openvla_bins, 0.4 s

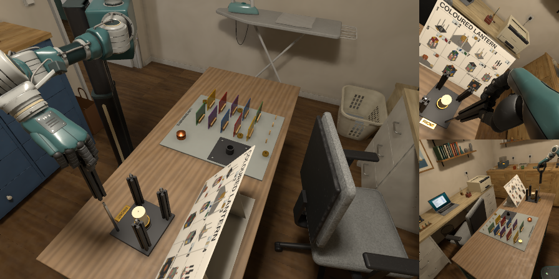R -280 50 549, -1 72 69, 90 31 -31, 16, tips 15 29 124, 25 60 126, 6 60 126, -9 35 65, -21 39 54. Base. Camera 769, 2 -71 -70

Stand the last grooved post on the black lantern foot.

126 137 133 128 128 128 2 128 128 128 128 128 128 128 128 128 128 128 128 128 128 128 128 128 128
